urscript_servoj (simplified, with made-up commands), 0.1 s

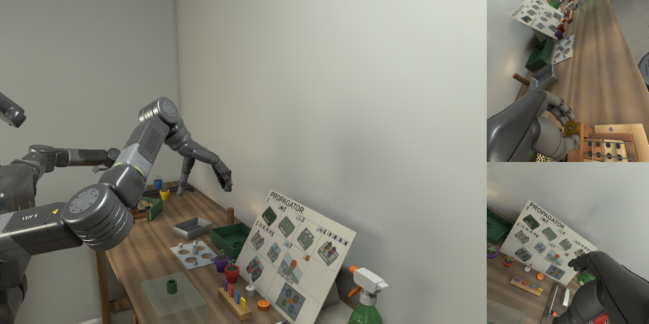R joints 108 34 -70 91 -105 96 -132, 526 -140 382, 0 0 -100, 100 9 0, 96, tips 15 -12 123, 21 106 124, 4 106 125, -13 107 122, -28 104 102. L joints 68 91 -79 62 134 -76 -89, 338 626 87, 0 0 -100, -63 78 0, 22, tips 16 -28 124, 24 -66 125, 5 -63 125, -10 -41 57, -22 -41 51. Torso joints 310. Base. Camera 343 -1152 713, 27 93 -25, 96 -28 -1
right: servoj([1.8916, 0.6014, -1.2194, 1.5837, -1.8243, 1.6694, -2.3026])
right: rq_move(0)
right: set_thumb([0.015, -0.012, 0.123])
right: set_index([0.021, 0.106, 0.124])
right: set_middle([0.004, 0.106, 0.125])
right: set_ring([-0.013, 0.107, 0.122])
right: set_little([-0.028, 0.104, 0.102])
left: servoj([1.1945, 1.5881, -1.3837, 1.0854, 2.3394, -1.3180, -1.5512])
left: rq_move(197)
left: set_thumb([0.016, -0.028, 0.124])
left: set_index([0.024, -0.066, 0.125])
left: set_middle([0.005, -0.063, 0.125])
left: set_ring([-0.010, -0.041, 0.057])
left: set_little([-0.022, -0.041, 0.051])
set_torso([0.310])
set_base([0.000, 0.000, 0.0000])

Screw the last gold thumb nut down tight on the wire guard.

right: servoj([1.8915, 0.6024, -1.2190, 1.5852, -1.8237, 1.6699, -2.3019])
left: servoj([1.1419, 1.7243, -1.4008, 1.3171, 2.3254, -0.9891, -1.1839])
left: rq_move(190)
left: set_thumb([0.016, -0.027, 0.124])
left: set_index([0.024, -0.068, 0.125])
left: set_middle([0.005, -0.066, 0.125])
left: set_ring([-0.009, -0.041, 0.057])
left: set_little([-0.021, -0.041, 0.052])
set_base([0.000, 0.000, -0.0004])
